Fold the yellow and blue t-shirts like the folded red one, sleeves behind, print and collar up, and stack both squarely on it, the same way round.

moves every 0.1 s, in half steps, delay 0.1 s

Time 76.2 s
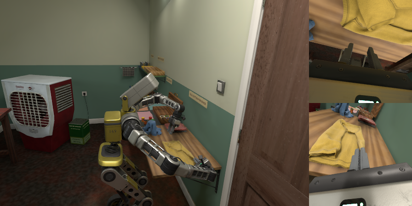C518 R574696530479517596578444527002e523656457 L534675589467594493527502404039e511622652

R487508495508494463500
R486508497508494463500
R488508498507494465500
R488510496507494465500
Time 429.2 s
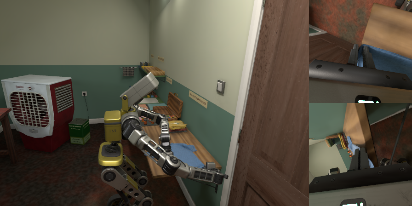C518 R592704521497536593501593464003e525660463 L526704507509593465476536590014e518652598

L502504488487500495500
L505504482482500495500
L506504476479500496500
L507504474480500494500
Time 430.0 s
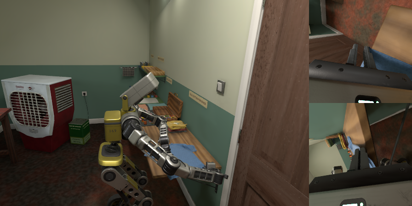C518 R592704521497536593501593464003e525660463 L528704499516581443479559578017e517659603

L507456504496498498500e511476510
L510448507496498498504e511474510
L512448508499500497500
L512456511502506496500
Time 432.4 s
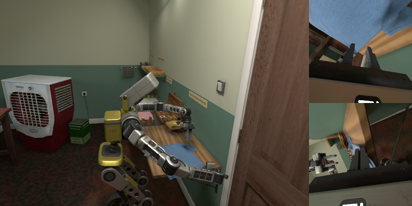C518 R592704521497536593501593464003e525660463 L572679567510590458585514550031e517639642

L539518560508534484500
L534518551508534484500
L530518542506526488500
L525520533503516490500
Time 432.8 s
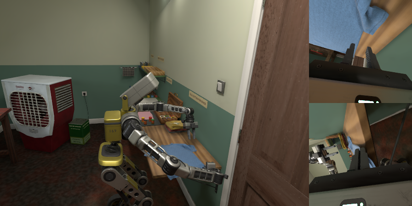C518 R592704521497536593501593464003e525660463 L578682577510591460595503531031e516639643

L520524526
L518528523501502498500
L516528517
L512526511
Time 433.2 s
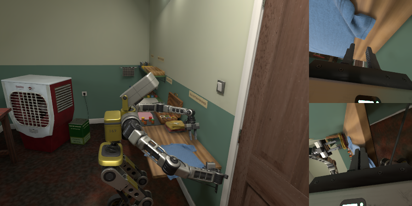C518 R592704521497536593501593464003e525660463 L583688583511591460597500526031e515642643

L506520505
L504514502
hold
hold
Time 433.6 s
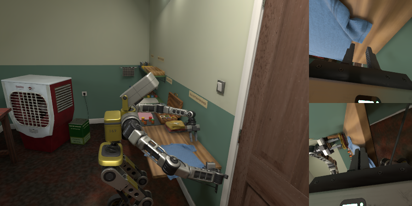C518 R592704521497536593501593464003e525660463 L584692584511591460597500526031e516644642

hold
L499506502500502500500
L500516504502504501500
L501528507502506501500
L501534507504508500500
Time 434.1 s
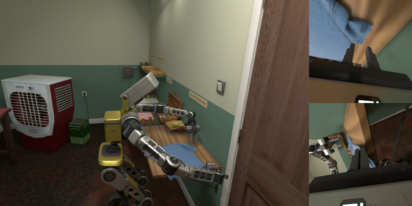C518 R592704521497536593501593464003e525660463 L584694585510591461597500524031e516645641

L502536510504508500500
L501536507503508499500
L501530507502506501500
L500520504502504501500
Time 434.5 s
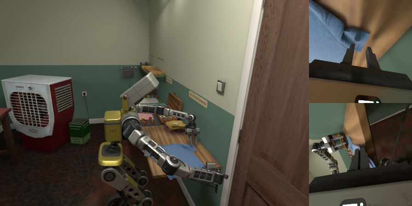C518 R592704521497536593501593464003e525660463 L584701586508592462598500519031e516647640

hold
hold
L502500501
hold
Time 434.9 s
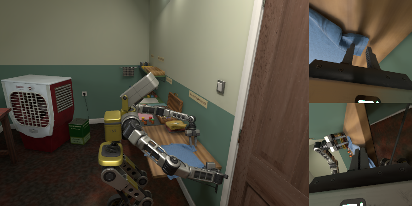C518 R592704521497536593501593464003e525660463 L584703587507593463599500517031e516648639

L500500500
hold
L500508500
L500512500
hold
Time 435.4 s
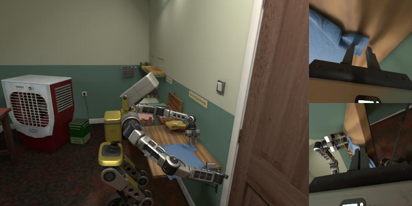C518 R592704521497536593501593464003e525660463 L584704587507593463599500517031e516649638

hold
L501502498
L501504498
hold
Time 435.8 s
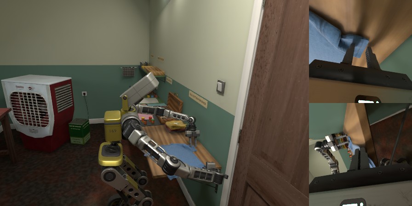C518 R592704521497536593501593464003e525660463 L585705587507593463599500517031e516649638

L500502500
L499502497
L499504497500500500494
hold
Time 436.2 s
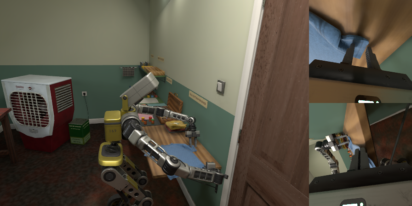C518 R592704521497536593501593464003e525660463 L584706586507593463599500517025e516649638

L498502499500500500495
L495502497
L494504499500500500494
L496504500
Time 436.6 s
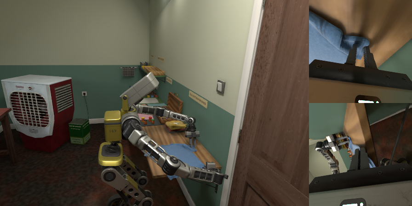C518 R592704521497536593501593464003e525660463 L584706586507593463599500517014e516649638

L496504498500500500496
L495504497
L495504497502500501497
L495506497
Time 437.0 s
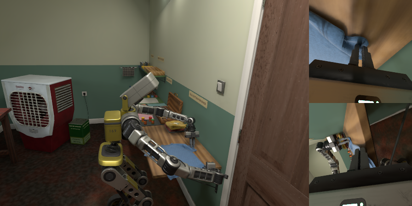C518 R592704521497536593501593464003e525660463 L583707586507593463599500517005e515650639

L495506497
L494506499
L494508499
hold
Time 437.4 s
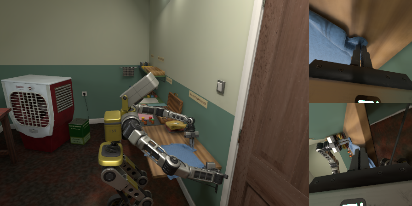C518 R592704521497536593501593464003e525660463 L582707585507593463599499517005e515650640

hold
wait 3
R502500501 L500506500499504502500
R502500501501498498500 L503504499499508502500
R502500501 L507500499500514500500
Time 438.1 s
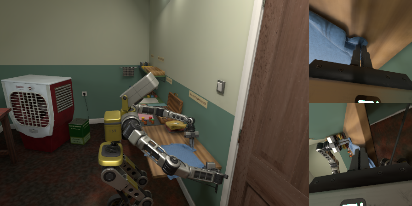C518 R592704521497536593501593464003e526660463 L582707585506593463599500515005e515650640

R502500501502496496500 L512496499500520500500
R502500501503496495500 L513492500500524500500
R500500500501496494500 L512486499500526500500
R500500500501496494500 L507484499500528500500
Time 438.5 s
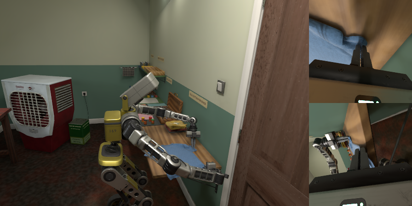C518 R592704521496535594505594465003e527661465 L584705585500593462600500500005e517649634

R500500500503494495500 L504486497502526501500
R500498500504492488500 L501486498502518501500
R498496499505490482500 L497486496504508500500
R496494498505488478500 L493484496
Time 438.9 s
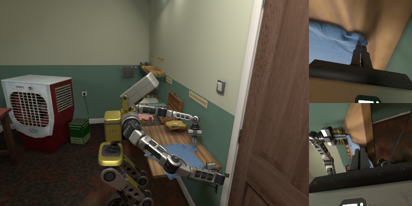C518 R592704521493534594514594468003e528661467 L585702585494593463599500484004e520646627

R496494500506486476500 L488484496504496500500
R496492500506486476500 L483484498504494500500
R496490500506486476500 L480484494505494498500
R495490497507486474500 L480484494505494498500
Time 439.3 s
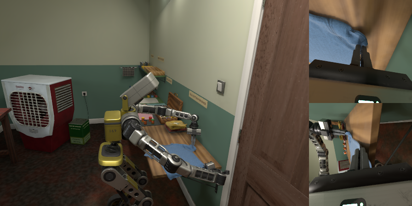C518 R591702521489531594535590475003e529661469 L582698584496594467599500487004e519644633

R495490497508486475500 L480484494506494501500
R494490499509486473500 L479484496506492501500
R492490498509486469500 L478484495507490499500
R490490497510484467500 L479482493509488500500
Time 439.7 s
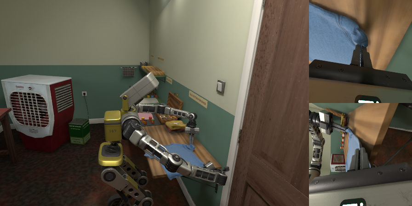C518 R590700520485527595556582485003e529661471 L577695583498596472600500493004e518642637

R490490497510484467500 L478482491509486500500
R490490497511484470500 L477482493509486500500
R489490494511486470500 L476482494508486502500
R488490496509484469500 L477482493508488502500
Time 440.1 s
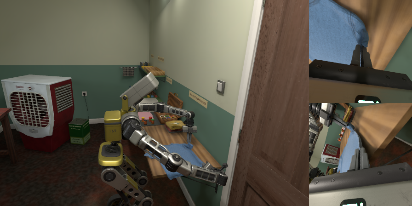C518 R588698519481524595572569497003e530661472 L573691581500597478600500503004e517640639

R488492496509484469500 L477484493509488500500
R490492497512486468500 L477484493509486500500
R488494498512488468500 L478484495508486502500
R486496497512488468500 L479486493508486502500
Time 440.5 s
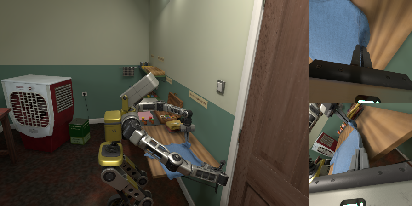C518 R586696519476522595586550510003e530661472 L568688580502599484599500513004e517637641

R487494495513488466500 L479486493506486501500
R487494495512488468500 L479486493505486503500
R487496495514488469500 L479486493505486503500
R489496494512490472500 L481488493506488501500
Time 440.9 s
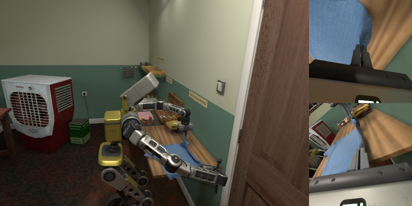C518 R583695518473519594594526522003e529662471 L563685579502599489597501523004e517635641

R490498497510492476500 L484490496506490501500
R492498498507494481500e499494493 L488492496504492502500
R494498499505494487500e500494496 L493494496502496501500
L496498498502498501500
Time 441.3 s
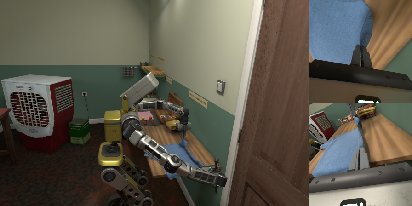C518 R581694517470517594595508529003e529662470 L560682577502600493595500530004e517633640

hold
R500500500
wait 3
R498500499503500495500 L496500498501498498500
R496500498503498490500 L492502498502496496500
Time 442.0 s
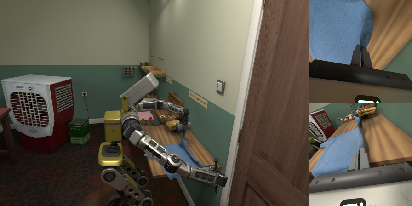C518 R580694517470517594595507530003e528662469 L560682577502600493595500531004e517632640

R493500496504498484500 L488504496503492495500
R490502497507496479500 L484506496502490492500
R487502495509494473500 L479508493503488490500
R487502495511494470500 L477512493506486489500
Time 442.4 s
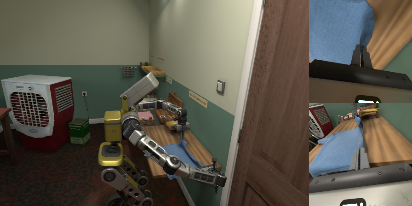C518 R579694516470518594595495531003e527663467 L557683576506600495594496535004e517632641

R487504495510494467500 L478514491506484489500
R487506495510494467500 L478514491506486488500
R487504495510494467500 L477514493506486488500
R487506495510494467500 L475514492506484489500
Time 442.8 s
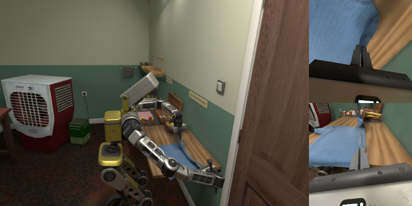C518 R576695516470517594589470534003e524664464 L553686575515599500588487545004e517633641

R488506496511494465500 L474518493506484489500
R489508494511494465500 L474522493506486489500
R491508495511494465500 L475524492506486488500
R491510495511494465500 L476526490506484488500
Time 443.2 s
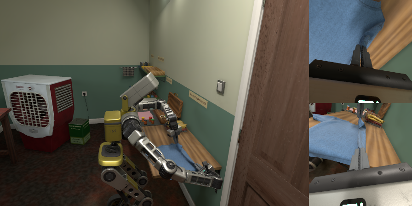C518 R574696515470517594577446534003e521666461 L547690573523597506581477554004e518633640

R490510497511492465500 L477526493506484489500
R490512497510492467500 L477524493507486490500
R490512497510494467500 L479524493507488490500
R493510496510494467500 L481524493507488490500
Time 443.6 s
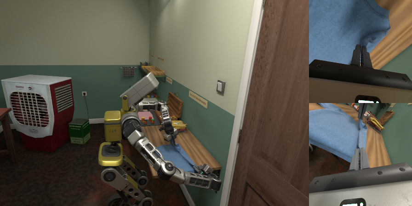C518 R572699514470517594559426533003e519667461 L542695572530594514572468561004e519636635

R493510496510494467500 L482524495506490492500
R495510497509494469500e493524514 L483522494505490494500
R496508498508494475500e490542528 L487516495504492493500
R498506499507496481500e490550542 L492512498503494495500
